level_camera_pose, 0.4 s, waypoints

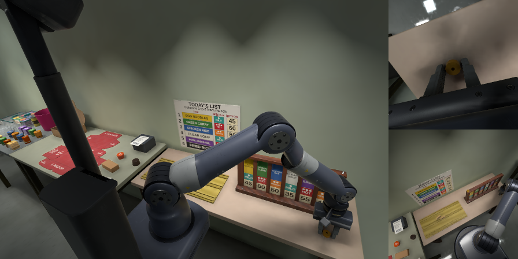R 424 754 499, 0 100 0, -86 0 52, 33. Base. Camera 764, -5 46 89, 99 11 0
R606689375500600500414500552033 B500500500

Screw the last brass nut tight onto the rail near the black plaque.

R606687375500600500414500552000
